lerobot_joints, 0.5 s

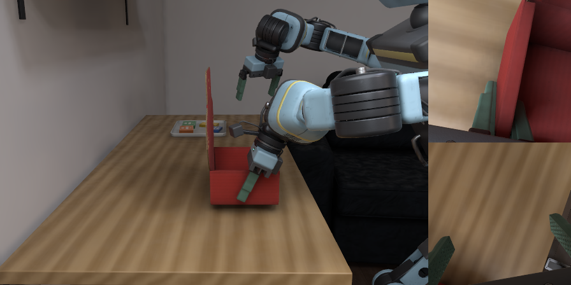R joints 141 51 -98 115 84 -106 118, 496 -306 215, 19 -37 -91, -85 -53 3, 110. L joints 119 30 -102 108 58 -75 85, 550 102 40, 43 0 -90, -1 -100 -1, 9. Torso joints 359. Base. Camera 588 1073 404, 3 -97 -24, -100 -2 -1
{"right_j1.pos": 140.7, "right_j2.pos": 50.9, "right_j3.pos": -97.7, "right_j4.pos": 115.1, "right_j5.pos": 84.2, "right_j6.pos": -106.0, "right_j7.pos": 118.2, "right_grip.pos": 100, "left_j1.pos": 118.6, "left_j2.pos": 29.5, "left_j3.pos": -102.0, "left_j4.pos": 108.4, "left_j5.pos": 58.2, "left_j6.pos": -75.2, "left_j7.pos": 85.3, "left_grip.pos": 8, "t1.pos": 358.6, "forward.pos": 0.0, "left.pos": 0.0, "turn_left.pos": 0.0}

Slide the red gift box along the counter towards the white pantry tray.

{"right_j1.pos": 140.7, "right_j2.pos": 51.0, "right_j3.pos": -97.7, "right_j4.pos": 115.2, "right_j5.pos": 84.2, "right_j6.pos": -105.9, "right_j7.pos": 118.2, "right_grip.pos": 100, "left_j1.pos": 118.6, "left_j2.pos": 29.6, "left_j3.pos": -101.9, "left_j4.pos": 108.5, "left_j5.pos": 58.1, "left_j6.pos": -75.1, "left_j7.pos": 85.4, "left_grip.pos": 6, "t1.pos": 358.6, "forward.pos": -6.0, "left.pos": -45.7, "turn_left.pos": 1.7}
